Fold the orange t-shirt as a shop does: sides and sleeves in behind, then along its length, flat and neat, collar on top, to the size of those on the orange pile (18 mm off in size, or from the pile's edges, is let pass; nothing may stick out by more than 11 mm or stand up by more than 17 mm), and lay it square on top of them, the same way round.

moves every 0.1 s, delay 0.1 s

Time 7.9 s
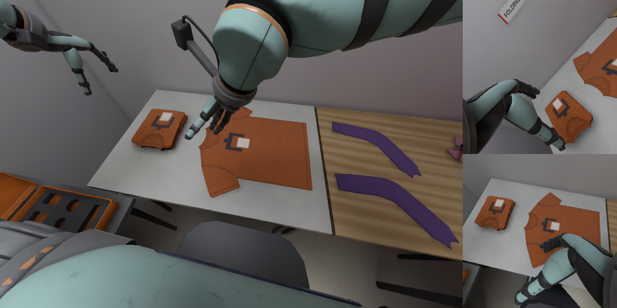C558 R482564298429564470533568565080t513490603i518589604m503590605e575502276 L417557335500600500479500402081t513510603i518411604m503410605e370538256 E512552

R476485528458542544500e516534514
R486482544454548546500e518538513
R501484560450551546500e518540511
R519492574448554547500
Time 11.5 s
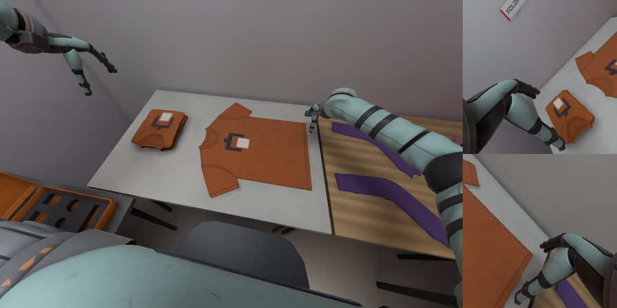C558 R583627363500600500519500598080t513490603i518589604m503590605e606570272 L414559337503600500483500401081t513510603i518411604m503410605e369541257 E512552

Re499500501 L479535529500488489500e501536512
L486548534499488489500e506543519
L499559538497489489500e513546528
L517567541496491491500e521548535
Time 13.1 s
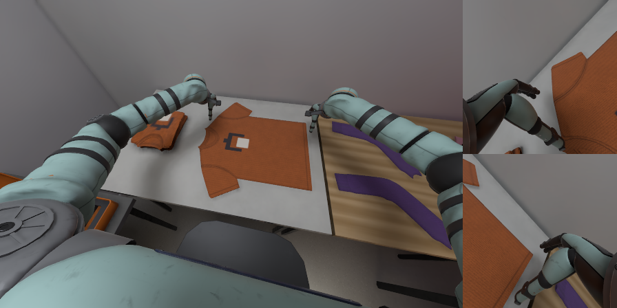C558 R583627363500600500519500598080t513490603i518589604m503590605e606569271 L476627384501600498482499402081t513510603i518411604m503410605e420577307 E512552

hold
L499498498501500500500
hold
R500499499t500504501i500496501m500495500 L500499499t500496501i500504501m500504500
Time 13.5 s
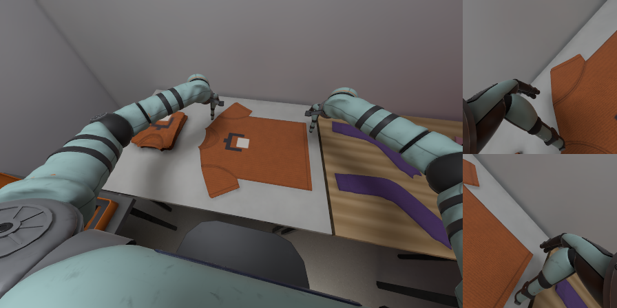C558 R583627363500600500519500598080t513490603i518589604m503590605e606570271 L478627384500600500481500402081t513510603i518411604m503410605e421576307 E512552

R500501499t500510501i500490501m500490500 L500501499t500490501i500510501m500510500
R500505499t500511501i500488501m500488500 L500504499t500489501i500512501m500512500
R500508499t500513500i500488500m500488500 L500508499t500487500i500512500m500512500
R500510499t500502500i500499500m500499500 L500510499t500496500i500499500m500501500
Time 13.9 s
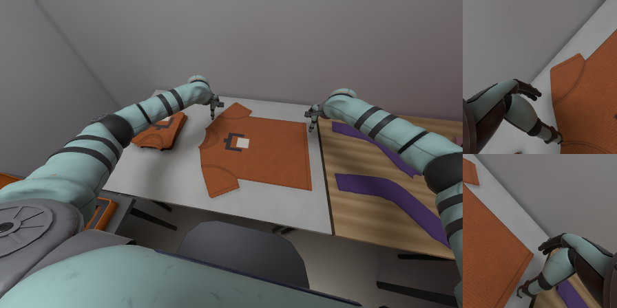C558 R583628363500600500519500598069t513498605i518579606m503581605e605570272 L478628384500600500481500402069t513502605i518421606m504419605e421577307 E512552

R500511498t500511500i500494500m500496500 L500511498t500489500i500506500m500504500
R499512498t500504500i500497500m500496500 L500511498t500497500i500503500m500504500
R499511499t500504500 L500511498t500497500i500503500
R500511499t500503500i500498500m500498500 L500511499t500499500m500501500
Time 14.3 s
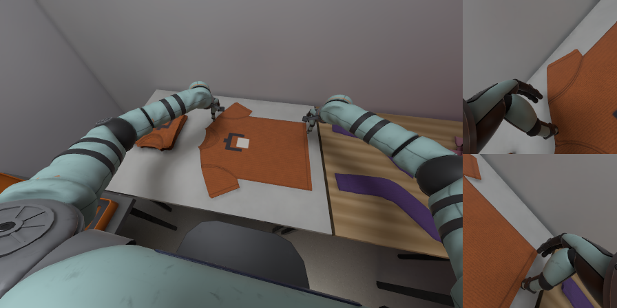C558 R583634363500600500519500598053t513508605i518572606m504574605e604573272 L478634384500600500481500402053t513492605i518427606m504425605e422580307 E512552

R500511499t500514498i500491499m500496499 L500510499t500488499i500507500m500503500
R499511499t500500499i500499500m500499500 L500510498t499500500i500502500m500502500
R500511499501500500500t500496500m500499500 L501511498t500503500
R500510499 L500510499t500506500
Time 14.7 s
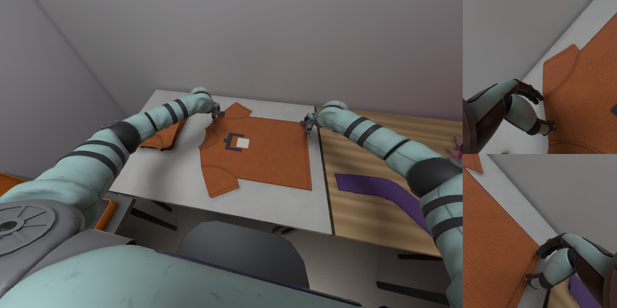C558 R582639363500600500519500598040t513516604i518567605m504570605e602576272 L478639384500600500481500402044t513486604i518431606m504429605e424582306 E512552

R499507499 L500506499
R500503499 L500503498
R500500498
L500499499
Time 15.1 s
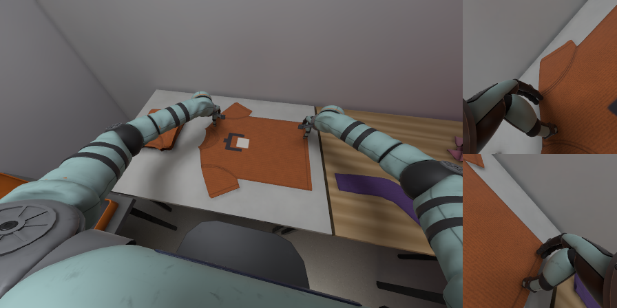C558 R583643364500600500519500598049t513508605i518570606m504571605e600578272 L478643384500600500481500402050t513492604i518429606m504429605e425584305 E512552

hold
hold
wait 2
L499497498
R499498499 L499496498
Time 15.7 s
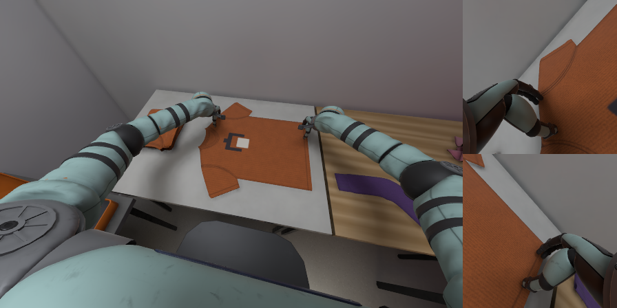C558 R583643363500600500519500598049t513508605i518570606m504571605e600578272 L478643384500600500481500402050t513492604i518429606m504429605e426584305 E512552

hold
hold
R500500498 L500500498
R500502498 L500502498
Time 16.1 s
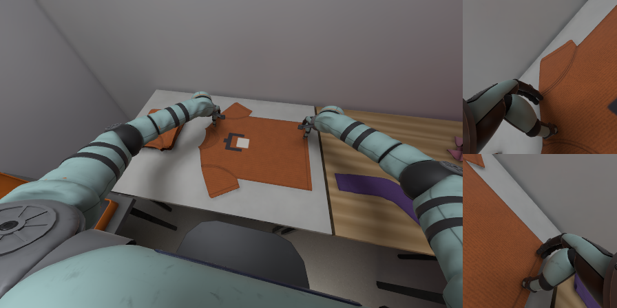C558 R582643363500600500519500598049t513508605i518570606m504571605e600578272 L478643384500600500481500402050t513492604i518429606m504429605e425584305 E512552

R499503499 L500503499
R499502499 L500502499
R500502498 L499502499
R500502498 L499502499
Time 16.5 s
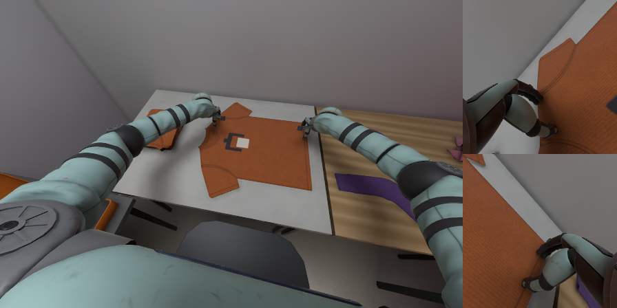C558 R582645363500600500519500598049t513508605i518570606m504571605e600579272 L478645383500600500481500402050t513492604i518429606m504429605e426584305 E512552

hold
R499499499 L500499498
hold
hold
R500499499 L500499499
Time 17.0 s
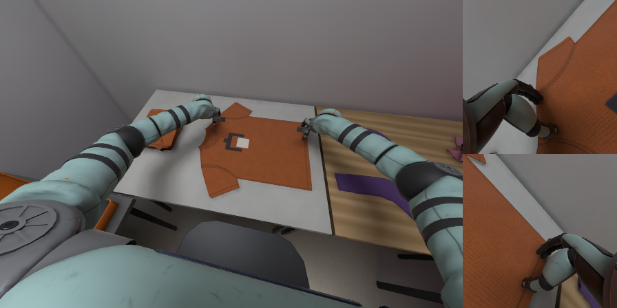C558 R582646363500600500519500598049t513508605i518570606m504571605e599580272 L478646383500600500481500402050t513492604i518429606m504429605e426585305 E512552

L500500500
R500500499 L500501500
L500501499
R500500498
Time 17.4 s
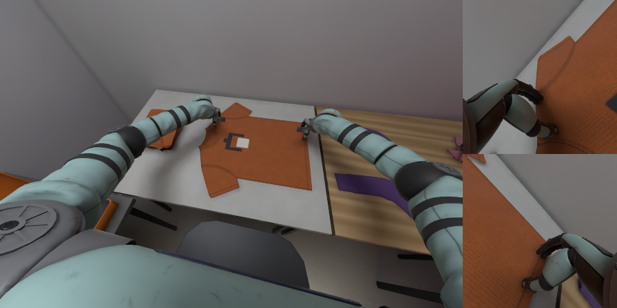C558 R582646364500600501519499598050t513508605i518570606m504571605e599580272 L478646384500600500481500402050t513492604i518429606m504429605e427585305 E512552

Li500500499
R500500499
hold
Rt500503500i500498500m500497501 Lt500497500i500503500m500503500
Rt500505500i500496500m500495500 Lt500495500i500506500m500505500
Ri500495500
Rt500505500i500495500m500495500 Lt500495500i500505500m500505500
